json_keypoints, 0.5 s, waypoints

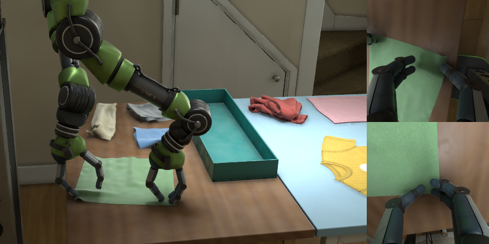R 348 -259 17, 1 0 -100, 99 -13 1, 10, tips 0 -14 146, 12 13 147, -12 13 147. L 142 -210 30, 36 -28 -89, -93 0 -37, 49, tips 0 34 146, 12 -33 147, -12 -33 147. Base. Camera 127 -1543 788, 18 90 -39, 98 -18 4
{"right": {"points": [346.8, -259.2, 137.3, 333.5, -257.4, 17.2, 362.7, -261.4, 17.5], "thumb": [0.0, -13.9, 145.7], "index": [11.5, 12.7, 146.7], "middle": [-11.5, 12.7, 146.7]}, "left": {"points": [99.5, -176.2, 136.7, 110.1, -209.6, 16.8, 174.5, -209.4, 42.5], "thumb": [0.0, 33.6, 145.6], "index": [11.5, -33.2, 146.8], "middle": [-11.5, -32.6, 146.6]}, "base": [0.0, 0.0, 0.000]}

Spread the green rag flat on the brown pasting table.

{"right": {"points": [347.8, -260.5, 149.5, 314.0, -255.6, 28.9, 386.1, -265.3, 30.2], "thumb": [0.0, -34.7, 144.2], "index": [11.5, 36.7, 146.1], "middle": [-11.5, 37.6, 146.1]}, "left": {"points": [99.3, -175.5, 148.2, 117.7, -208.5, 31.1, 168.0, -208.3, 51.5], "thumb": [0.0, 23.4, 143.7], "index": [11.5, -24.9, 145.3], "middle": [-11.5, -24.4, 145.1]}, "base": [-0.1, 0.0, 0.000]}
